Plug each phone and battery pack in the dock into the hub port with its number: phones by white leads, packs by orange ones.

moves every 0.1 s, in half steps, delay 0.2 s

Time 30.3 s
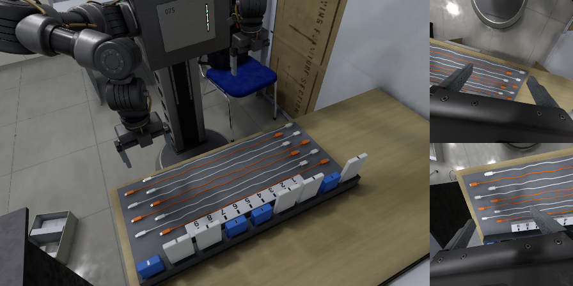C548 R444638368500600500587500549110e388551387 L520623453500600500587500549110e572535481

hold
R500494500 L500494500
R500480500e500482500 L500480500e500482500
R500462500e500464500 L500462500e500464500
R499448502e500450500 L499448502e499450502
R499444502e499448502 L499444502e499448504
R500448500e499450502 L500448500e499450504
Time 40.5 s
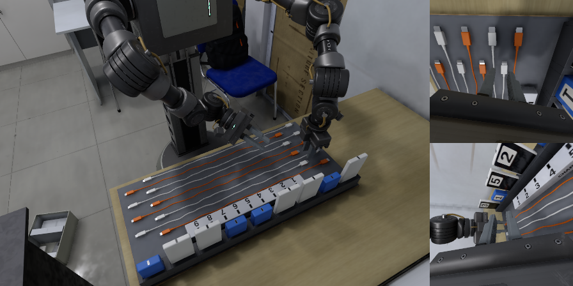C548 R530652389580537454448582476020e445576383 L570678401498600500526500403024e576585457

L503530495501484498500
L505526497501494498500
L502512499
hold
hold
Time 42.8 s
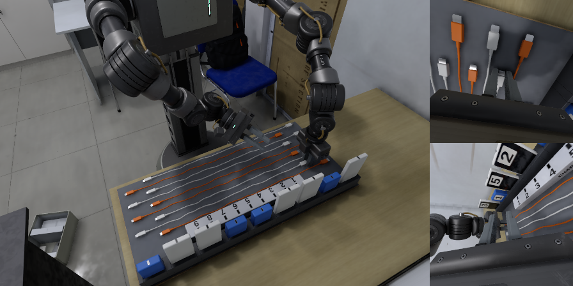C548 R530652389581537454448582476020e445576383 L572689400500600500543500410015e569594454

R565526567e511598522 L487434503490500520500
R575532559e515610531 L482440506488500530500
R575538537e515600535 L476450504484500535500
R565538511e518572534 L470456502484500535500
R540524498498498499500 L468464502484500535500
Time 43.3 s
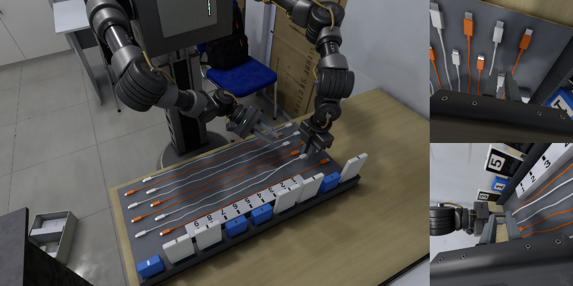C548 R541657399580537454448582476020e447593387 L569678400489599495543500410015e579588461

L467468501482500535500
R500502500 L467478501482500535500
R500500500 L469482498483500533500
R505502497 L476488498486500527500
R510504494 L482492497490500520500
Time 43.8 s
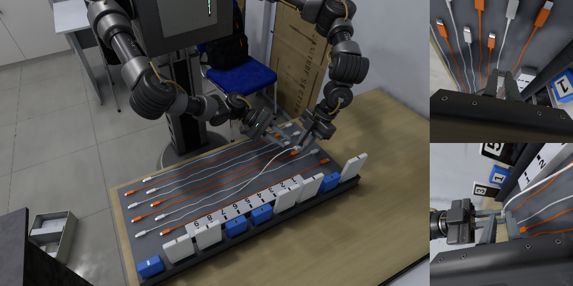C548 R550662401581537454448582475020e450602392 L562669401461590481543500410015e591590473

R517508490 L488498497
R522510487
R520508489
R515506492
hold
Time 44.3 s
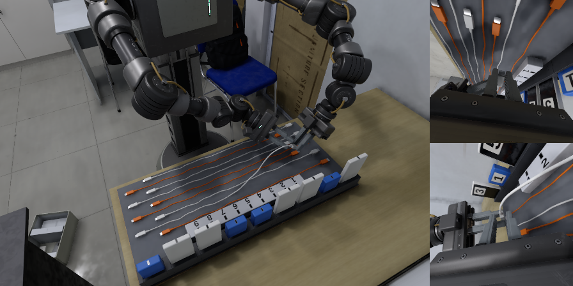C548 R553663399581537454448582475020e451604393 L558668400449582476543500410015e593594477

hold
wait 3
R499500498
R497500495500500500480
R497500495
hold
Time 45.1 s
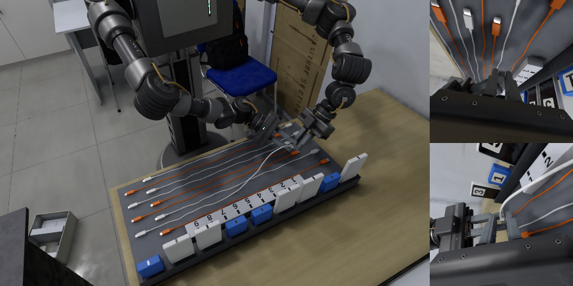C548 R555664398581537454448582475020e452604394 L558668400449582476543500410015e593594477

hold
hold
hold
L500500500499500502510
hold
hold
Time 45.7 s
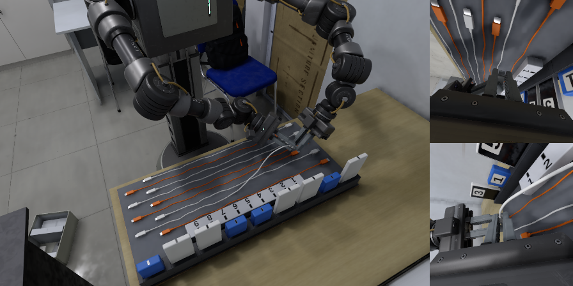C548 R555664397581537454448582475008e451604393 L558668400449582476543500410015e593594477

hold
L501496502
L509482506
R498500499499500502500 L520468510501500498500
R491494495495500509500 L524466511504500493500
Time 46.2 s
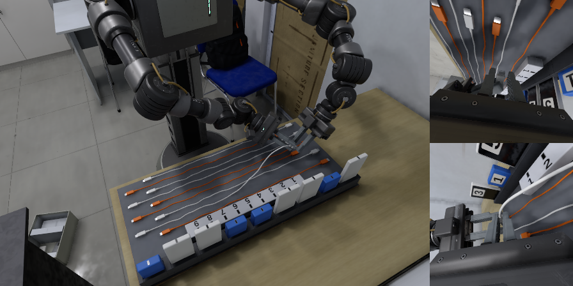C548 R555664397581537454448582475008e451604393 L558667400448582476543500410025e593594477

R480490490490500520500 L525474509508500486500
R455486476486500529500 L523486506509500482500
R429488462485500533500 L526492503509500482500
R408488449485500533500 L534498503509500482500
R399492444485500531500 L537504502509500482500
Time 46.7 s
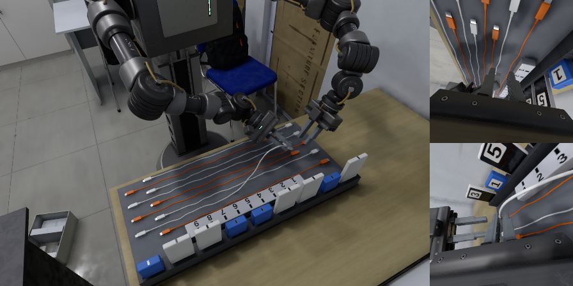C548 R549663394575545451437571470008e448602391 L564661402456587479543500410025e594588477

R396496441486500529500e425478463 L539510500509500482500
R396498439486500527500 L539514500509500482500
R399500436487500526500 L539518500509500482500
R400504434487502526500 L542522499509500482500
R398506431487500526500 L542528499509500482500
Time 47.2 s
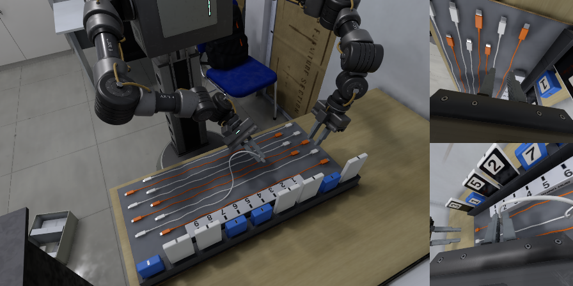C548 R524661381562556445422549462008e430596381 L573663402470594486543500410025e591583472

R399506429489500526500e432468482 L540530498509500482500
R403510429489500526500e438468485 L538532498507500481500
R408510426489502526500e447468488 L536534497507500481500
R412516420486502527500e453474491 L533538499509500482500
R419516414486500527500e464474497 L528540497509500482500
